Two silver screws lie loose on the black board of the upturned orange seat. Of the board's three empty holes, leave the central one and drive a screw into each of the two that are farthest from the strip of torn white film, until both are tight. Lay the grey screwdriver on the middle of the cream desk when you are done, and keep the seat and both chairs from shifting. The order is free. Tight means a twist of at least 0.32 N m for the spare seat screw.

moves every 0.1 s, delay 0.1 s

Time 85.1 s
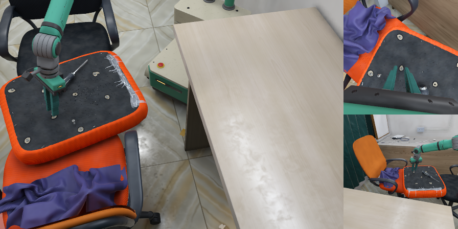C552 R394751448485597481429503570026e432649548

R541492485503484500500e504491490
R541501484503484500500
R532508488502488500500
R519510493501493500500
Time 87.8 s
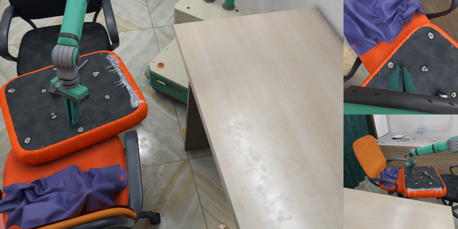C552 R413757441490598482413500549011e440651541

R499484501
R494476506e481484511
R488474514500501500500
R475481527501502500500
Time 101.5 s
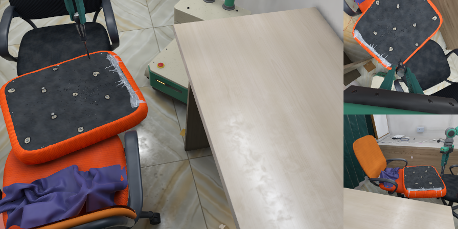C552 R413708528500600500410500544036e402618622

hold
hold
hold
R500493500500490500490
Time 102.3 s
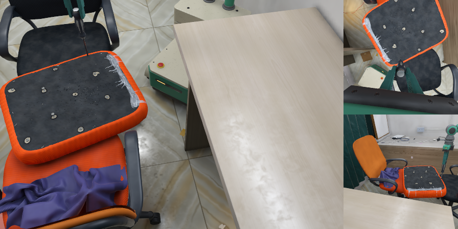C552 R413702528500600500400500507035e402614623

R476494471500451500500e499496473
R472498466500451501500e499500468
R471499465499451501500e501501467
R471499464499451501500e502502467
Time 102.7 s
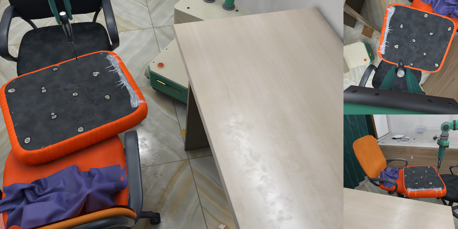C552 R401700513501600501427501431035e401611608

R471499465499452501500e503504466
R472500466499453501500e504504465
R472500466499453501500e506504464
R472500466500453501500e508505462
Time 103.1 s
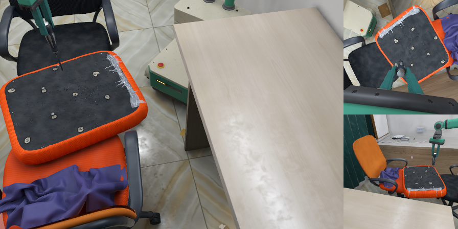C552 R388700498501600500490500400035e403613592

R472500467500454501500e510505460
R473500468499454501500e511505461
R478501474499453501500e511505467
R484503481499454501500e510505474
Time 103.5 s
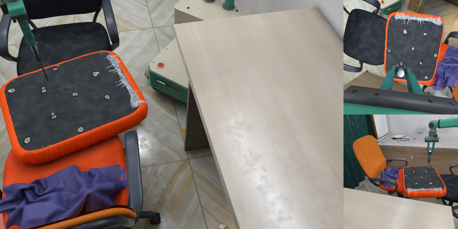C552 R378700485501600500557500418035e408616575

R491503489500462501500e506504485
R496503496500472501500e502503495
R499502500500485500500e500501500
R499500501500495500500
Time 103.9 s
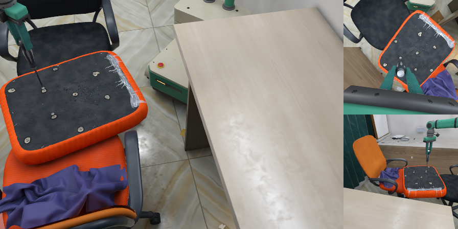C552 R375701482500600500586500449035e410617571

R500499500
hold
R500500500
R500502500
R501504499
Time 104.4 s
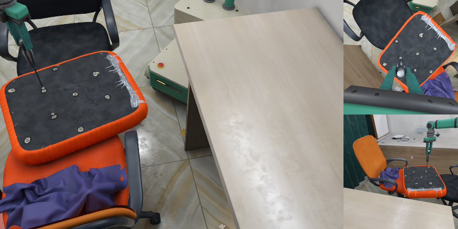C552 R375701482500600500586500449035e410617571

R501505499
R500505500
R499505500
R500504500500504500500
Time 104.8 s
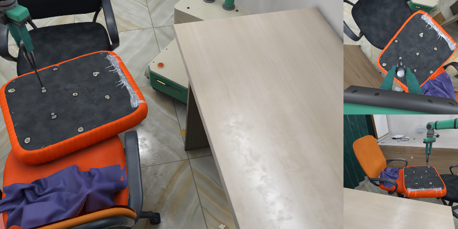C552 R375704482500600500586500449035e410619571

R500502500500523500500
R500501500500543500500e500499501
R500501500500553500500e500498500
R500501500500555500500e500499500
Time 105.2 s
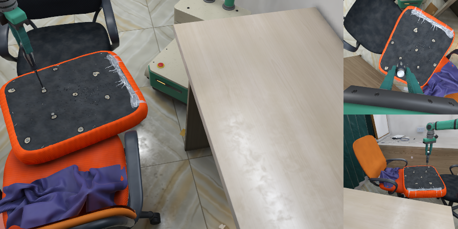C552 R375704482500600500557500418035e410618571

R500501500500556500500
R500501500500556500500e500500500
R500501500500555500500e500499500
R500501500500555500500e500499500
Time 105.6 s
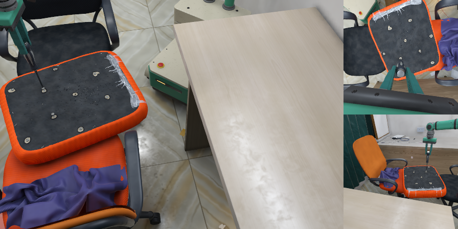C552 R375704482500600500477500403035e410618571

R500501500500555500500
R500501500500555500500e500500500
R500501500500555500500e500499500
R500501500500555500500e500499500
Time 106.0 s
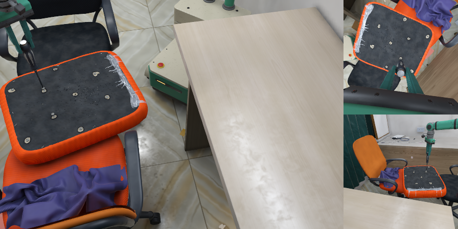C552 R375704482500600500413500451035e410618571

R501501500500555500500
R500501500500556500500e500500500
R500501500500556499500e500499500
R500501500500555499500e500499500
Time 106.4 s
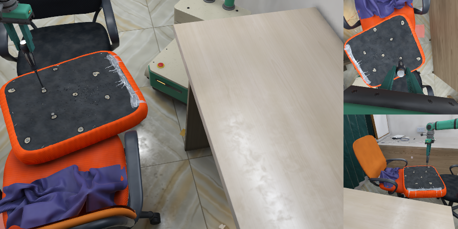C552 R375704482499600500402499522035e410618570

R501501500500555500500e500500501
R501501500500555500500e500500501
R501501500499555500500e500500501
R500501500499555500500e500500501
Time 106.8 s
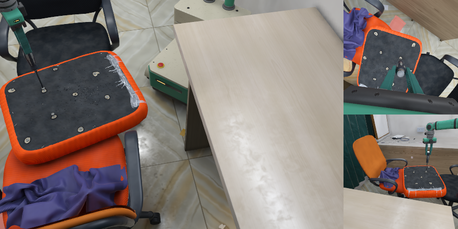C552 R375704482500600500460499592035e410617570

R500501500499555500500
R500501500499555500500e500500500
R500501500500555500500e500498500
R500501500500555500500e500499499
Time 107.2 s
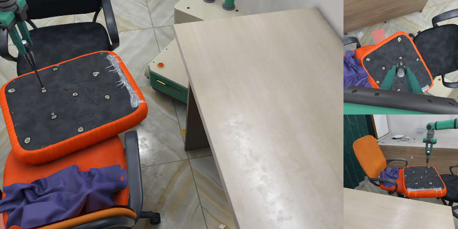C552 R375704482500600500540500591035e410617570

R500501500500555500500e500499500
R500501500500552500500e500499500
R500501500500532500500
R501501500500511500500
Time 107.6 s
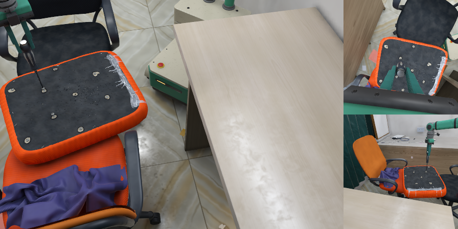C552 R375704482500600500590500543035e410616570

hold
hold
R500498500500475500500
R500495500500450500500e500498501
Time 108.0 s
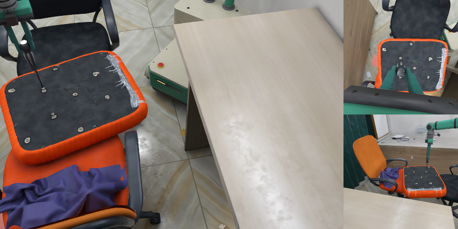C552 R375704482500600500594500534035e410616570

R500495500500441500500e500497500
R500496500500441500500e500499499
R500499500500441500500e500501499
R500499500500441500500e500501499
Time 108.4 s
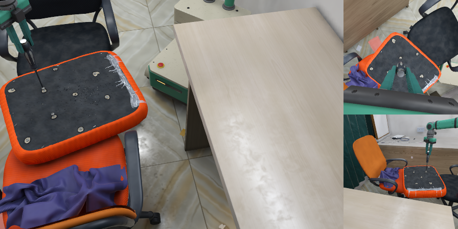C552 R375703482500600500541500591035e410616571

R500499500500441500500e500501499
R499499500500441500500e500501499
R499500500500441500500e501501499
R500500500500441500500e500501499
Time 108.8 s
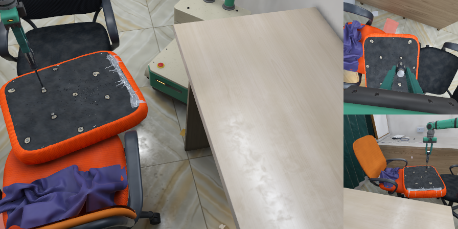C552 R375703482500600500445500584035e410617571

R500499500500441501500e500501500
R500499500500441501500e500501500
R500499500500441500500e500501499
R500499499500440500500e500500499
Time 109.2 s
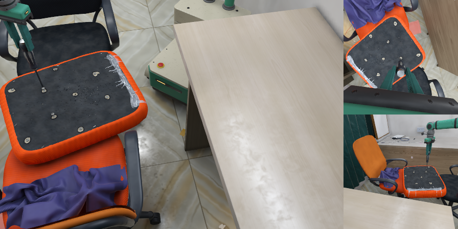C552 R375703482500600500401500510035e410617571

R500499499500440500500
R500500500500441501500e500501500
R500500500500441500500e500500501
R500499500500441500500
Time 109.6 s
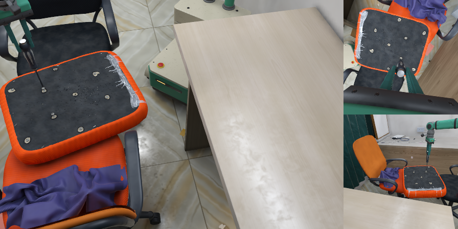C552 R375703482500600500422500437035e410618571

R500499499500441500500e500500500
R500500500500441500500e500499501
R500500500500441500500e500499501
R500500500500445500500e500501501
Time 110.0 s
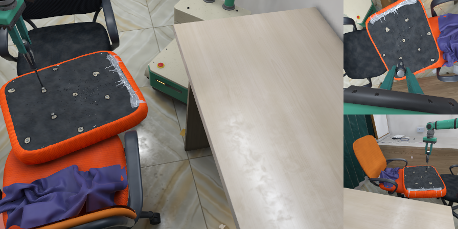C552 R375703482500600500511500401035e410618571

R500503500500465500500e500502501
R500506500500491500500
R500505500500523500500
R500502500500547500500e500501500
